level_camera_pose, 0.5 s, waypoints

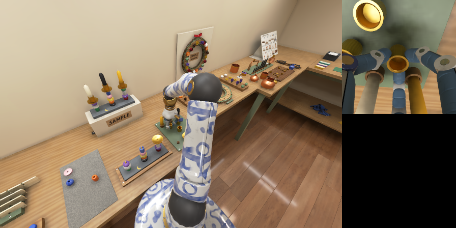R -7 642 571, -1 100 0, -98 -1 -22, 21, tips 0 -20 145, 15 9 146, -16 9 146. Base. Camera 683, 0 69 72, 100 0 0
R498661393499600500402499478021t500500500i500500500m500500500 B500500500

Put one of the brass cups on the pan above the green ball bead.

R498647392499600500403499477019t500529483i465480470m535480471
